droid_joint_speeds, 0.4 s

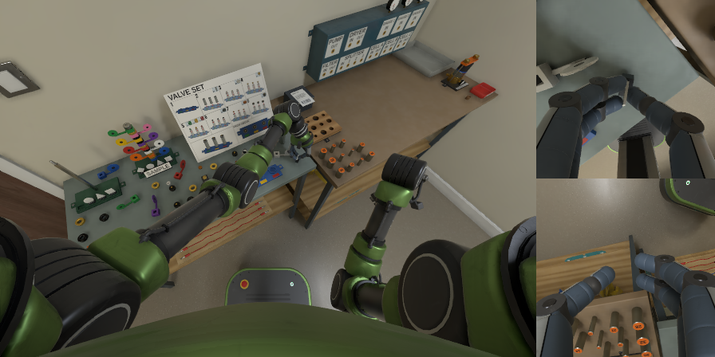R joints 21 -3 137 -29 -102 -147, 384 -393 914, 0 0 -100, -37 93 0, 20, tips 0 -19 145, 12 18 147, -12 18 147. L joints -27 47 44 40 -88 95, 633 -135 822, 0 0 -100, -37 -93 0, 0, tips 0 8 146, 12 -7 147, -12 -9 147. Torso joints 562. Base. Head 0 60. Camera 101 -2 1550, 50 0 -87, 0 -100 0

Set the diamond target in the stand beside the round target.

[0.00, 0.00, 0.00, 0.00, 0.00, 0.00, 0.84, 0.000, 0.000, 0.000, 0.000, 0.000, 0.000, 0.000, 0.000, 0.000, 0.21, -0.60, 1.29, 0.03, -0.44, 0.43, 1.00, 0.000, -0.018, -0.009, 0.000, 0.015, -0.006, 0.000, 0.014, -0.006, 0.000, 0.000, 0.000, 0.000, 0.00, 0.00]
